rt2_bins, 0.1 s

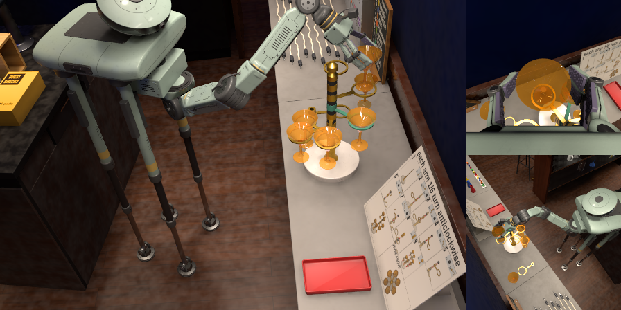R 905 57 1290, 77 0 -64, 0 -100 0, 88. Base. Camera 1134 -1266 2209, -35 62 -70, 92 38 -12

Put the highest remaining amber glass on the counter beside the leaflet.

0 129 121 130 128 128 128 73 128 128 128
